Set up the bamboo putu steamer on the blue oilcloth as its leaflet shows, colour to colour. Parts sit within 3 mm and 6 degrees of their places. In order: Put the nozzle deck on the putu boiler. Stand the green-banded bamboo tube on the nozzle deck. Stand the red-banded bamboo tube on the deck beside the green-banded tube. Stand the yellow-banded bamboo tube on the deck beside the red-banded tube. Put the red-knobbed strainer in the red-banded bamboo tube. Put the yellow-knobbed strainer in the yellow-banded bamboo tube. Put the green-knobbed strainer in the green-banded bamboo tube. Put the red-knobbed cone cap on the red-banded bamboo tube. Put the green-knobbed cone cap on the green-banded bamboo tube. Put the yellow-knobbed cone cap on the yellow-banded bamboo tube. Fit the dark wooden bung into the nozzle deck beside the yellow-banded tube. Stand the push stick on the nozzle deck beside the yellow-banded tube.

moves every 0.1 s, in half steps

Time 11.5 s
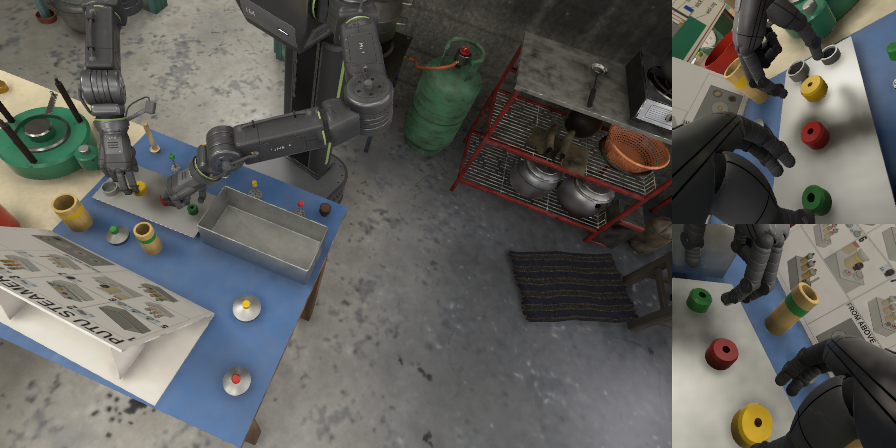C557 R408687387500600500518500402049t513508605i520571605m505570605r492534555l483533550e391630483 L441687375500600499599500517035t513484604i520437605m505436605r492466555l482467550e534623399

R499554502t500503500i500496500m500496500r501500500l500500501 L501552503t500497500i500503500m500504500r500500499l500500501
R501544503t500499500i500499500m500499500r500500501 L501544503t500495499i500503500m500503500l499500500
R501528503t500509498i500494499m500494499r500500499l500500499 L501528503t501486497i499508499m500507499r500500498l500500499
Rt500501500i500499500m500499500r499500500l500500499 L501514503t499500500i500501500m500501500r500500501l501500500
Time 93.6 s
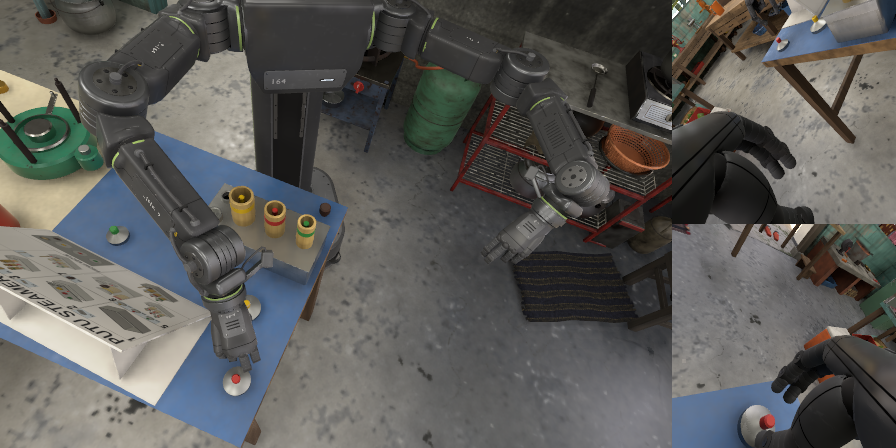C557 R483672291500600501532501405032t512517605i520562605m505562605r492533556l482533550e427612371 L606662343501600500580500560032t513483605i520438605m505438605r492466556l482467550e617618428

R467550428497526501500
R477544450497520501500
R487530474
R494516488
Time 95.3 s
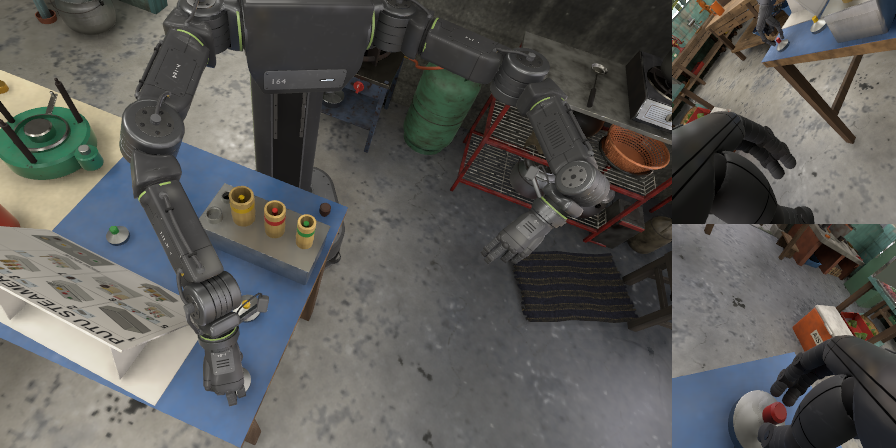C557 R479691282500600500522500402022t513523604i520557605m505558605r492534556l482533550e438626368 L606662343500600500580500560032t513483605i520438605m505438605r492466556l482467550e617618428

Rt500503500i500496500m500496500r500501500l501500500
Rt500503500i500496500m500496500r500500501l500500501
Ri500496500m500496500r500500501l500500501
Rt500502500i500496500m500496500
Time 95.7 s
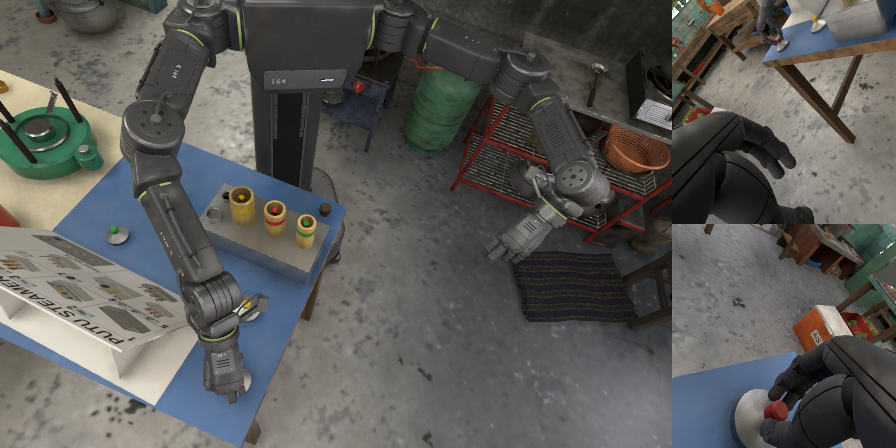C557 R479691282500600500522500402013t513526604i520552605m505553605r492534556l482533550e438626368 L606662343500600500580500560032t513483605i520438605m505438605r492466556l482467550e617618428

Rt500503500i500496500m500496500
Ri500496500m500496500
Rt500498500m500501500
Rt500503499i500499499m500499499r500500499l500500499
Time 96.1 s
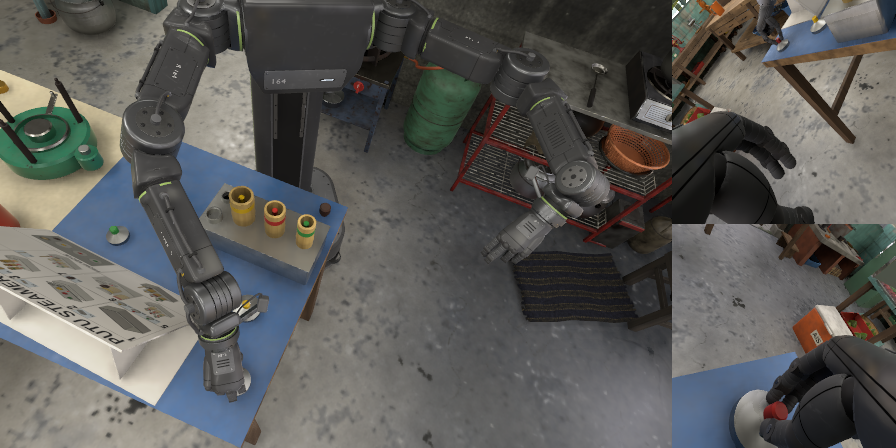C557 R479691282500600500522500402012t513526604i520549606m505551605r492534556l482533550e438626368 L606662343500600500580500560032t513483605i520438605m505438605r492466556l482467550e617618428

R498498503t500508498i499498499m500498499r500500497l500500498
R498488503t500506498i500500499
R498474503t500504500i500499500l501500498
R498458503t501503499r500500498l501500498
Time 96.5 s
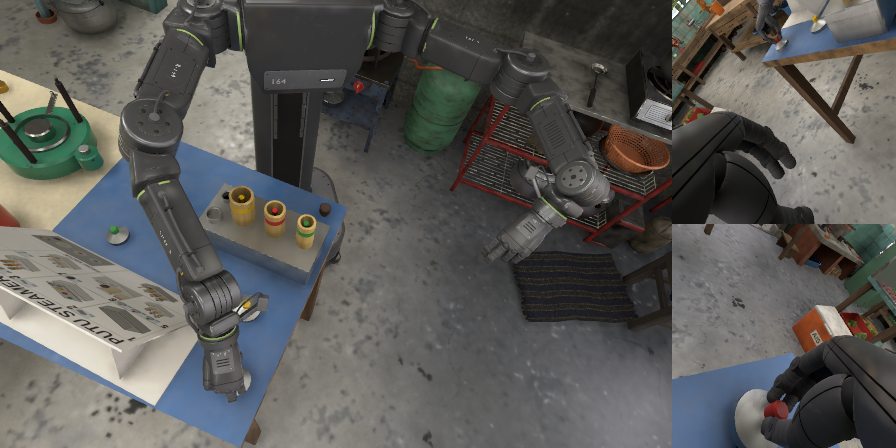C557 R479689282500600500522500402010t513528604i520550605m505551605r492534553l482533548e438626368 L606662343500600500580500560032t513483605i520438605m505438605r492466556l482467550e617618428

R498448503i499497500m500497499
R501450503t501505499i499497499m500496499r500501498l500500498e497472501
R499458504t500505499
R498472503m500497499l500501499
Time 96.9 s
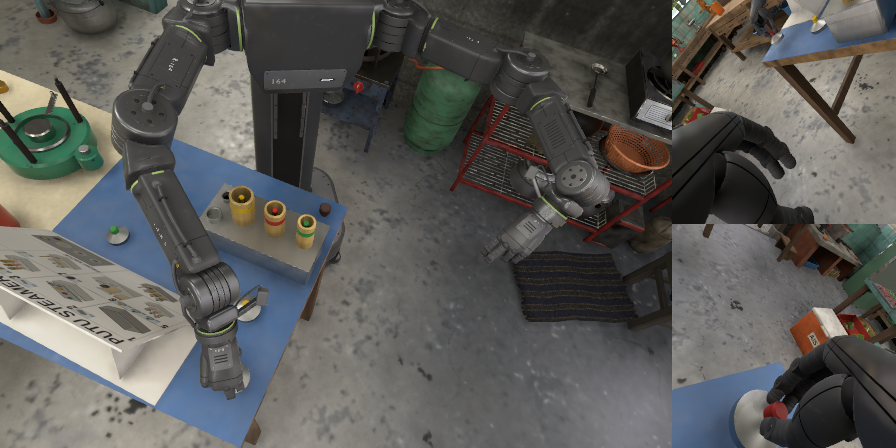C557 R479682282500600500522500402010t513527604i520550605m505550605r492535551l482533546e436621368 L606662343500600500580500560032t513483605i520438605m505438605r492466556l482467550e617618428

Rr500501499l500501499
Rt500506498
hold
Rr500500499
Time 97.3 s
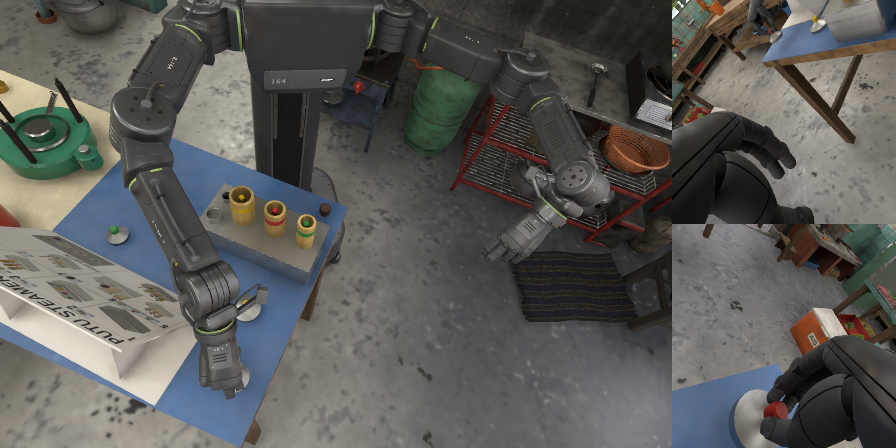C557 R479681282500600500522500402010t513528604i520550605m505550605r492535550l482534545e436620368 L606662343500600500580500560032t513483605i520438605m505438605r492466556l482467550e617618428

hold
Ri500497499l500500499
Rm500496498
hold
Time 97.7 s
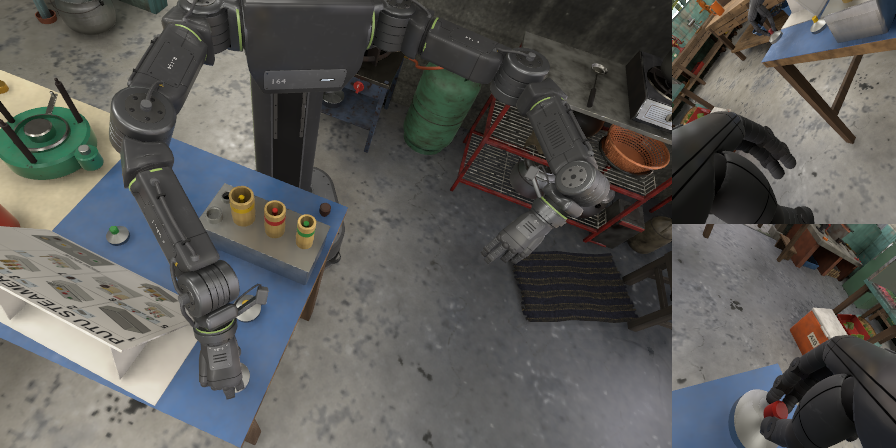C557 R479681282500600500522500402009t513527604i520549605m505550605r492535549l482534544e436620368 L606662343500600500580500560032t513483605i520438605m505438605r492466556l482467550e617618428

R498496503t500507498
Rr499500499
Rl500501500
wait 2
R499496504 L499496502
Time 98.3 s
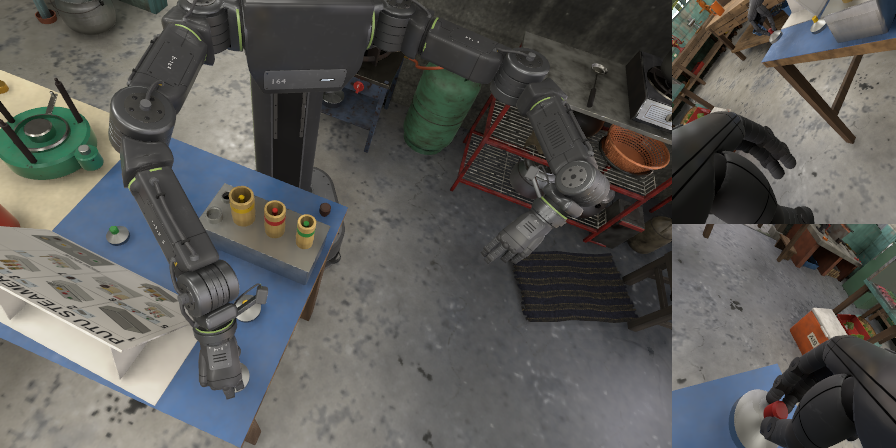C557 R479681282500600500522500402009t513527604i520549605m505550605r491535549l482535544e436620368 L606662343500600500580500560032t513483605i520438605m505438605r492466556l482467550e617618428

R499488504e506492499 L499488502e496492495
R498476503e506480499 L498476503e497480493
R498462503e506466499 L498462503e496464495
R498448503e506458499 L498448503e496454495
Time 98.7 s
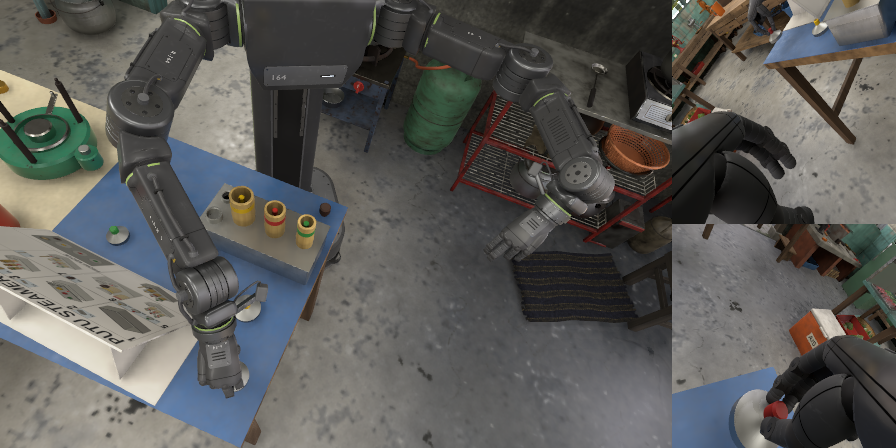C557 R479677282500600500522500402009t513527604i520549605m505550605r491535549l482535544e436617368 L606658343500600500580500560032t513483605i520438605m505438605r492466556l482467550e617616428

R499442502e504454501 L496442502e496452492
R499438502e503450499 L496438502e496448492
R498436503e506444499 L499436502e496444492
R498440503e506448499 L499440502e497444493
